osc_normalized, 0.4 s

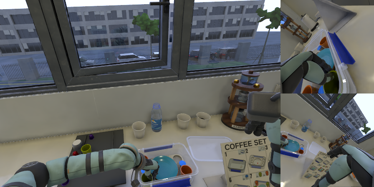R 363 -78 1212, 0 -1 -100, 100 0 0, 81, tips 13 -10 103, 18 89 104, 3 90 105. L 507 155 803, 2 0 -100, -72 69 -2, 0, tips 12 -32 104, 18 -43 105, 4 -44 105. Base. Camera 153 36 1394, 83 36 -43, 38 -92 -5

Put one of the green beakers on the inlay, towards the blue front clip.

[0.000, 0.000, 0.000, 0.000, 0.000, 0.000, -1.00, 0.000, 0.000, 0.000, 0.000, 0.000, 0.000, 0.000, 0.000, 0.000, 0.000, 0.000, -0.005, 0.000, 0.000, 0.000, 0.73, 0.000, 0.049, 0.002, -0.005, -0.050, 0.001, 0.000, -0.050, 0.003, 0.000, 0.000, 0.000]
